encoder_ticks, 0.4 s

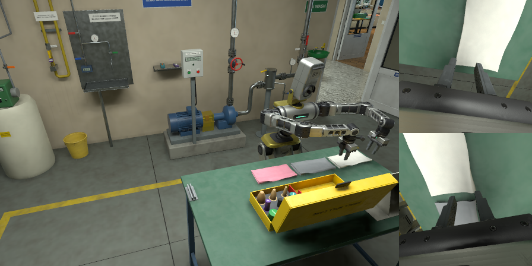R joints 97 -11 -92 68 -76 84 -11, 388 156 91, -9 10 -99, 100 1 -9, 36. L joints 91 76 -85 102 -80 98 -62, 386 376 91, -9 -11 -99, -100 -1 10, 36. Torso joints 363. Base. Camera 1458 -1076 1037, -84 22 -49, 26 96 -2
3150,1919,997,2825,1184,3009,1918,36,3081,2917,1080,3212,1134,3157,1342,36,363,0,0,2048

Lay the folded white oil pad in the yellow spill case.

3103,1899,973,2784,1171,2983,1895,36,3036,2906,1058,3182,1110,3116,1310,36,363,0,0,2048
